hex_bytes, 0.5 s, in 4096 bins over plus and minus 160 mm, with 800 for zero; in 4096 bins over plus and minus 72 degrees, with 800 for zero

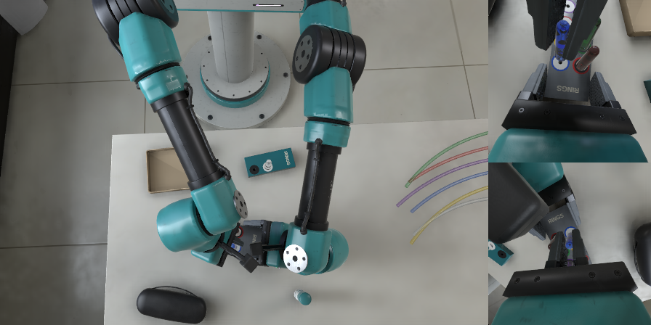R -34 834 23, 40 90 -17, -39 -1 -92, 12. L 5 890 34, -79 61 11, 15 1 99, 70. Camera 913, -1 97 24, 100 1 0

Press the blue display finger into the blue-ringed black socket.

47C8B05CF800800800FFF8008008008008008006A3
